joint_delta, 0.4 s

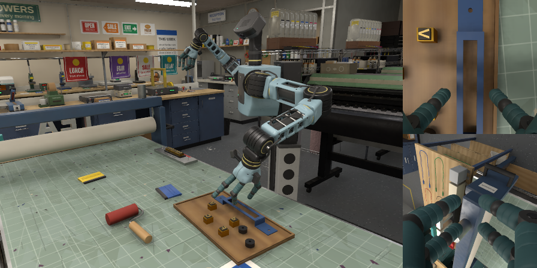R joints 148 80 -103 116 87 -107 -113, 420 -401 455, 52 -24 -82, -63 54 -56, 18, tips 19 -17 131, 19 17 131, -19 17 131, -19 -17 131. L joints 99 129 -113 95 105 -76 -6, 198 573 71, 20 -32 -93, -85 -53 0, 112, tips 19 92 115, 19 -92 115, -19 -31 132, -19 31 131. Torso joints 724. Base. Camera 318 1440 514, 0 -97 -26, -100 1 -3

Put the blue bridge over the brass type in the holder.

R500500500500500500500499t500500499i500500501m500500501r500501499 L511489456479500531482500t500500500i500500499m500500500r500500500 B500500500
